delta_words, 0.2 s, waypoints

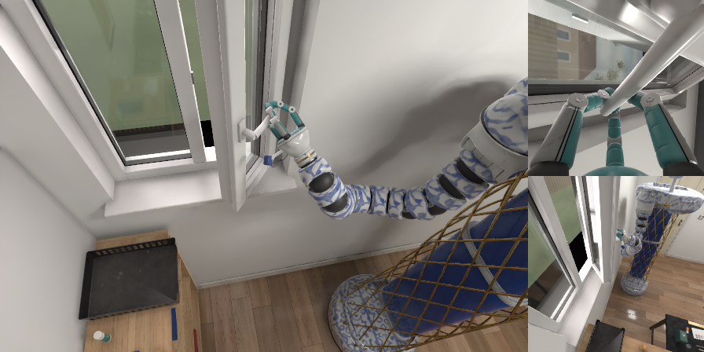R 45 566 611, -58 -51 63, 49 -84 -23, 0, tips 0 -10 147, 6 -1 142, -5 -1 143. Camera 2325, 4 83 56, 100 -4 0

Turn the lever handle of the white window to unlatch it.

R right 27 up 4 near 6 tipaway 1 ccw 7 tipleft 7 open 20t500525484i479492484m523490482
